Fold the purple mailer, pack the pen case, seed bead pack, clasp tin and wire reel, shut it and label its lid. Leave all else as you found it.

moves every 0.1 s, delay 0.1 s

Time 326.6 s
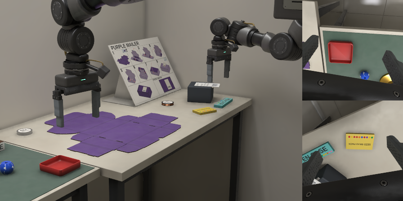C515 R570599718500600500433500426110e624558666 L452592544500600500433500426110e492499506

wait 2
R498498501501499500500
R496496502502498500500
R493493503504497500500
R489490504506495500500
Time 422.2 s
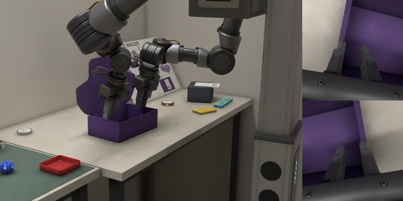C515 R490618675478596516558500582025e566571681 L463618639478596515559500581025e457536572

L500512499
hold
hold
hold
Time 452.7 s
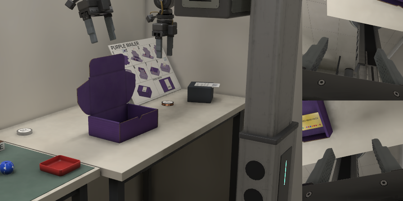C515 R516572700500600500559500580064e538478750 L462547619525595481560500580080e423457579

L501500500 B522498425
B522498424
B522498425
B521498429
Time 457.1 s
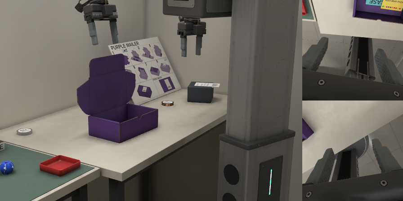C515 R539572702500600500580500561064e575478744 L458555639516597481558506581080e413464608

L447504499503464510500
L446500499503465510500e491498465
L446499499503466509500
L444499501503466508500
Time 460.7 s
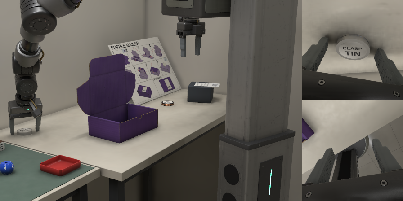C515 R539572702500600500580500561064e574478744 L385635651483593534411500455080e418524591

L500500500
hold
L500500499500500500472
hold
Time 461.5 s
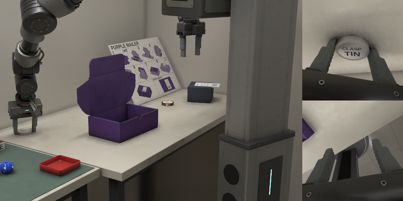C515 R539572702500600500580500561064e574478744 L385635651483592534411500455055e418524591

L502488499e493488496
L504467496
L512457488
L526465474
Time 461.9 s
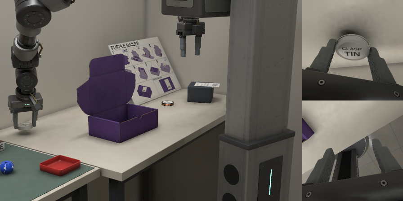C515 R539572702500600500580500561064e574478744 L386625649482592534411500454055e413515584

L536477463
L540484459e494483455
L541488459e497484460
L542489460e500487462
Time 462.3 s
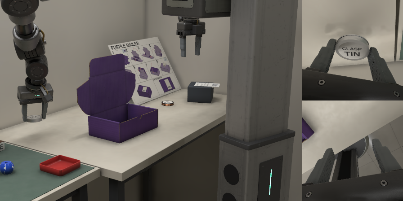C515 R539572702500600500580500561064e574478744 L402618633482592534411500455055e410507566

L541488459499503499500e503489460
L541488458499508499500e505489460
L541488458498513499500
L540488459498517500500
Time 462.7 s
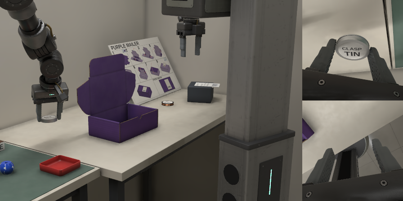C515 R539572702500600500580500561064e574478744 L419613616486593534407500464055e412503550

L541488460498519499500
L542488462498521499500
L544491476497522499500
L546495500498523499500
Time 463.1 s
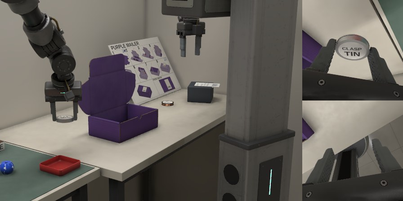C515 R539572702500600500580500561064e574478744 L436608602497594533400499492055e415498538

L545499524499522499500e492515530
L541502539500520499500e489519546
L537504545501519499500e491521553
L537504547502520499500e494521556
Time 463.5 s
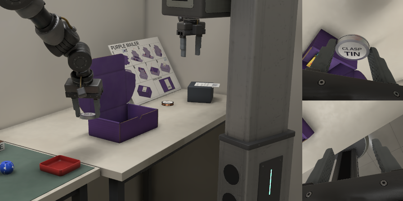C515 R539572702500600500580500561064e574478744 L453608615508594532402501521055e412505554

L537503546502520500500
L537503545502519500500
L536503545502519499500
L537503546502519499500
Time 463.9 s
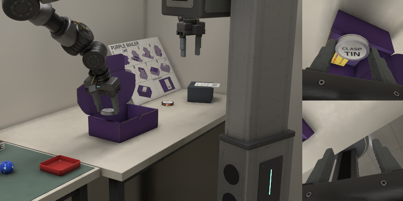C515 R539572702500600500580500561064e574478744 L466610632516593532410500544055e411512571

L529502536502515499500e508508549
L515501519e505502527
Le501499507
L500499498500500500500
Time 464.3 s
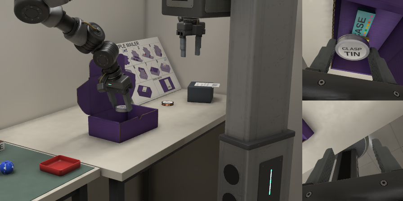C515 R539572702500600500580500561064e574478744 L475611644522593530419500559055e414515590

hold
hold
hold
hold
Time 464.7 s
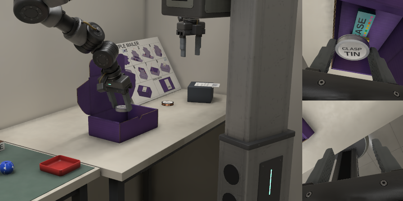C515 R539572702500600500580500561064e574478744 L475610643522593530419500559055e414515590

L500500500
L500500500
hold
hold
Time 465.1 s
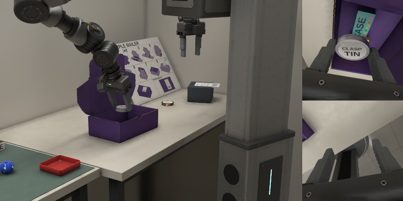C515 R539572702500600500580500561064e574478744 L475611644522593530419500559055e414515590

hold
L494515508
L489531515
L491540512
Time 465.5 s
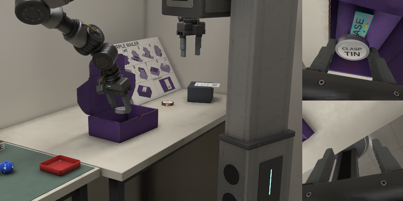C515 R539572702500600500580500561064e574478744 L473617646522593530419500559055e415518592

L495540505
L499533500
L500524500
L501512500
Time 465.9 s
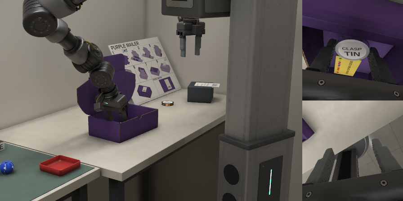C515 R539572702500600500580500561064e574478744 L472629648522593530419500559055e419525592

hold
hold
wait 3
L500500499
hold
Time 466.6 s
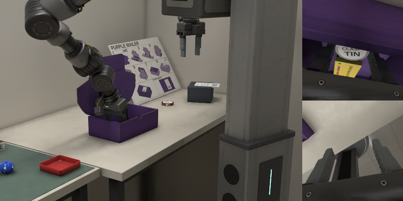C515 R539572702500600500580500561064e574478744 L472631648522593530419500559055e420527592

hold
hold
R500500500500500500516 L500499500500500500510
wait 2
L500500500
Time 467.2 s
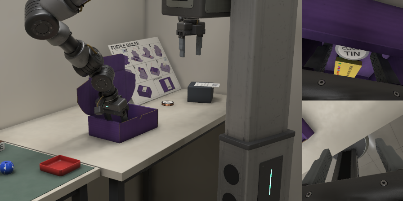C515 R539572702500600500580500561080e574478744 L472631648522593530419500559065e420527592

R500504504500508501500 L500488500e495491501
R499512513501523503500 L500466500e488478499
R498519520501535505500 L498449497e483468495
R498522522501540506500 L494445492500502501500e481464489
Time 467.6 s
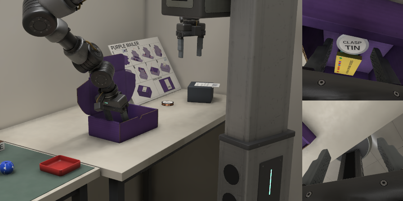C515 R539575705498600501590502543080e579482745 L472623647522593531419500559065e416520591

R498521522501540506500 L488452482500509504500e482463484
R498519520501539506500 L480461470500520508500
R498520521501539506500 L474466461500526510500
R497521522500539506500 L472469458500527510500
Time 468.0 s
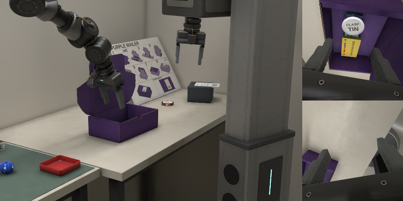C515 R538583713492600504600509495080e584487746 L467606641520594528427495568065e411508586

R497522523499539507500 L471470458501527510500
R498522523498539508500 L471471458500527510500
R498522523498539509500e519519499 L472470458499527509500
R498521522497538509500e519517499 L472470458499526508500
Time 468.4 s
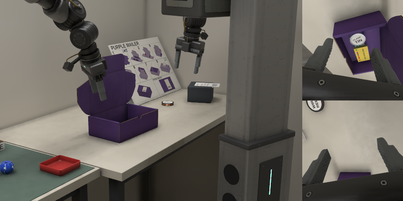C515 R536593723486598510577517438080e594498746 L454592622516596521464486592065e407492564

R497521522496538510500e519519497 L471470459499527508500
R497522523496538510500e519520496 L470470459499527508500
R497522523495538510500 L468473475498530508500
R498521522494537510500 L466480500497533508500
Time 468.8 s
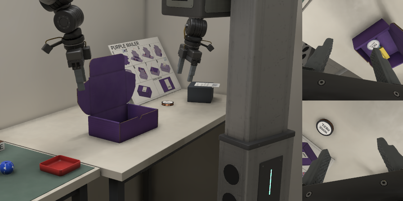C515 R535602733479597514531520407080e601506745 L442579605512598515502485599065e411483545

R497520521493537511500 L466488527496534508500e488487539
R497521523492537512500 L469494545496531507500e486488559
R497522524492538512500 L472498554497529506500e489491565
R498521523493537512500 L475500554497527505500e494493565
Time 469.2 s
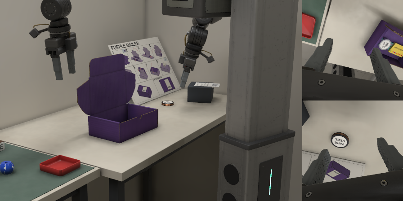C515 R534609740473595516483512402080e606512743 L431575613507599507542490590065e407479557

R499516516495529509500 L476500552497527505500e498494563
R499507507497515505500 L475499551497526505500e502492561
R499501501 L480500541498521504500
L489500523
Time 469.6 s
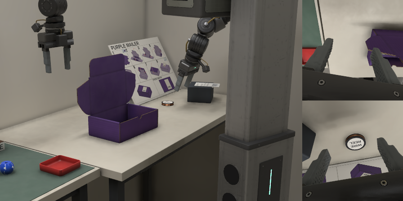C515 R533616747469593520445500416080e609518740 L421575635502600501573498568065e406477583

L497500506500503501500
hold
hold
L501500498
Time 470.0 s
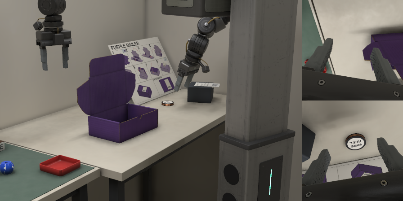C515 R533616747469593520445500416080e609518740 L418575641500600500580500560065e407476589

hold
hold
R500500501
R500500500
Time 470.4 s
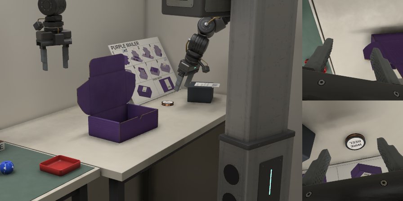C515 R533616747469593520445500416080e609518740 L418575641500600500580500560065e407476589

hold
hold
hold
R490510508
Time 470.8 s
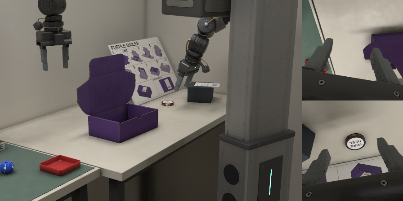C515 R533616747469593520445500416080e609519740 L418575641500600500580500561065e406476589

R480520515
R474526517
R475527516
R479527514
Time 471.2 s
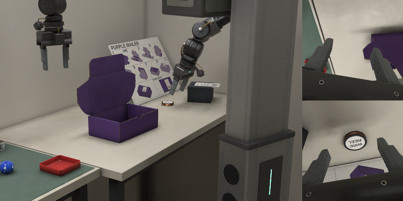C515 R526624753469593520446500416080e598524737 L418575641500600500580500561065e407476589

R485525511
R490521507e479512491
R494516505501500501500e485508494
R497510502e492505496
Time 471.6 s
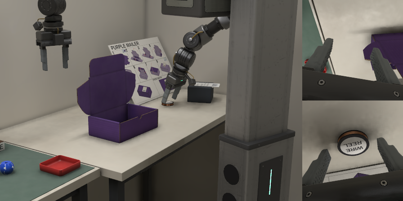C515 R520634757469593520446500416080e589530733 L418575641500600500580500561065e407476589

hold
L500500500
hold
hold
hold
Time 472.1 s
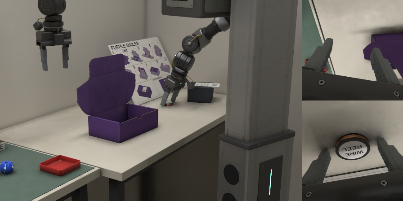C515 R519635757468593520446500416080e588530732 L418575641500600500580500561065e407476589

R500500500500500500472
hold
hold
hold
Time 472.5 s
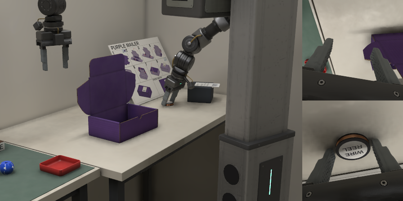C515 R519635757468593520446500416055e588530733 L418575641500600500580500561065e407476589

R501496500
R500478497
R499461492500499500500
R495461476500496499500
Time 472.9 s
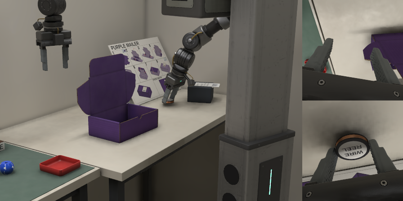C515 R519628756468593521446500416055e592526736 L418575641500600500580500561065e407476589

R493472459500492499500
R491481448499490499500e500493504
R491486446499491499500e495497501
R491489446499491499500e491500499
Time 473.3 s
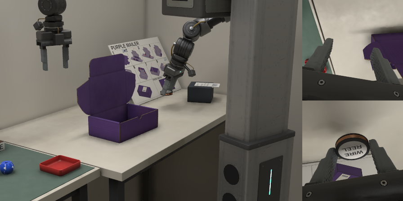C515 R516618737468593516456500410055e593523738 L418575641500600500580500561065e407476589

R491489446500491499500e488502497
R491489446500490499500e485503496
R492489446499490499500e482503495
R492489446499490500500
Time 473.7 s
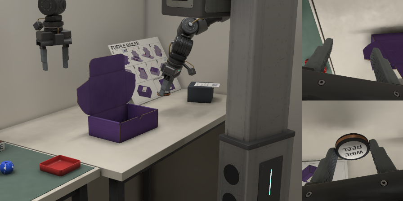C515 R513614715467594512468501405055e587524736 L418575641500600500580500561065e407476589

R491488446500491500500
R491488445500491500500
R490489446500491500500
R487491447499490500500e463503484
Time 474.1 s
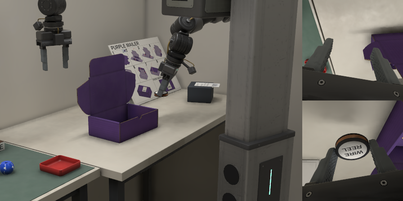C515 R509609693465593507481501402055e577527731 L418575641500600500580500561065e407476589

R482494448499490500500e459504480
R475497452500491500500e458506475
R469501455500491500500e459507472
R464502457500490500500e460505470
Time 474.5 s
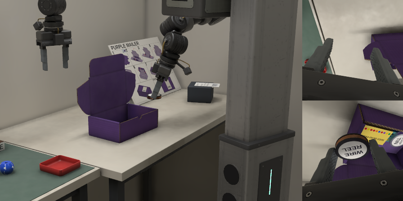C515 R501608675464593503492500400055e564528725 L418575641500600500580500561065e407476589

R463504458500490501500e463505469
R463504459500491501500e465504467
R463504459500491501500e466502466
R463503459500491501500e468500464
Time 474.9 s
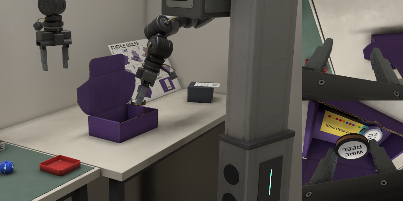C515 R485610656464593497508500400055e545530708 L418575641500600500580500561065e407476589

R465503461500491501500e471499465
R478501475
R492500490500498501500
hold
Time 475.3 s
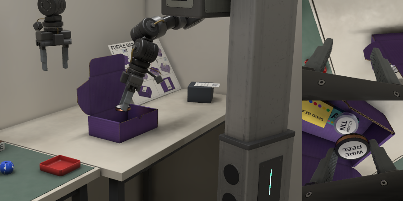C515 R475610645463593495516501401055e537530698 L417575640500600500580500561065e407476589

hold
hold
R500500500
hold
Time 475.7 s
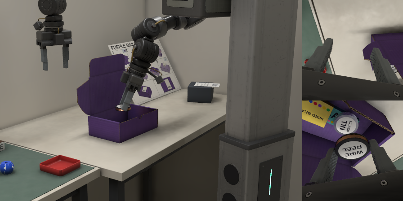C515 R475610646463593494516500401055e537530699 L418575641500600500580500561065e407476589

R499500499
hold
hold
hold
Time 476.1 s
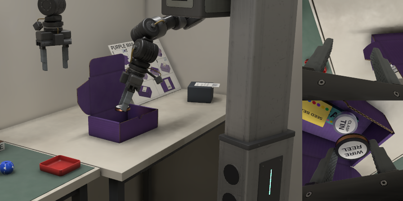C515 R475610645463593494516500401055e537530698 L418575641500600500580500561065e407476589

hold
hold
R494514504
R490528508
R492535508
